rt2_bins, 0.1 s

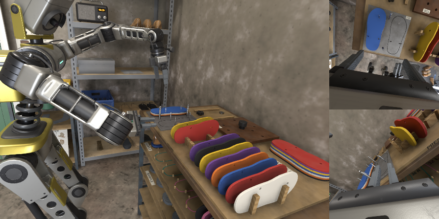R 482 -56 60, 99 9 -6, 4 -83 -55, 20. L 550 69 240, 21 1 -98, 7 -100 0, 110. Base. Camera 249 -863 439, 31 88 -35, 95 -31 7

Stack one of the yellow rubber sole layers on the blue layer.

0 128 117 128 114 127 128 209 128 128 128 128 128 128 0 128 128 128
